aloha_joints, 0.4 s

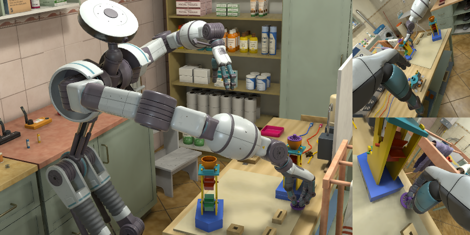R joints 121 28 -123 74 94 -27 17, 909 -96 896, 0 0 -100, 85 53 0, 3, tips 21 43 152, 30 71 154, 6 62 153. L joints 96 97 -53 132 110 -66 -7, 470 362 1194, 0 0 -100, -72 70 0, 119, tips 22 14 152, 30 -130 154, 6 -130 154. Torso joints 472. Camera 1132 -1714 1784, -38 87 -33, 92 38 -4
[1.681, 1.697, -0.918, 2.303, 1.916, -1.154, -0.130, 1.00, 0.022, 0.014, 0.152, 0.030, -0.130, 0.154, 0.006, -0.130, 0.154, 2.108, 0.492, -2.150, 1.298, 1.643, -0.470, 0.295, 0.02, 0.021, 0.043, 0.152, 0.030, 0.071, 0.154, 0.006, 0.062, 0.153, 0.472]

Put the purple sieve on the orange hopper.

[1.682, 1.696, -0.917, 2.305, 1.916, -1.155, -0.128, 1.00, 0.022, 0.014, 0.152, 0.030, -0.130, 0.154, 0.006, -0.130, 0.154, 2.158, 0.569, -2.082, 1.381, 1.719, -0.546, 0.129, 0.00, 0.022, 0.049, 0.151, 0.029, 0.065, 0.152, 0.006, 0.062, 0.153, 0.471]
